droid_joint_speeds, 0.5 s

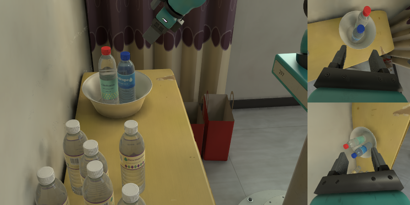R joints 10 20 118 85 -19 158, 546 -358 343, 59 -17 -79, -81 -12 -58, 62. L joints -33 50 93 118 -16 59, 597 -195 325, 53 -33 -78, -45 -89 7, 62. Camera 713 745 699, -10 -82 -56, -99 12 0

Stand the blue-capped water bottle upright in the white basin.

[0.00, 0.00, 0.00, 0.00, 0.00, 0.00, 0.34, 0.00, -0.14, 0.16, 0.05, 0.04, -0.05, 0.35]
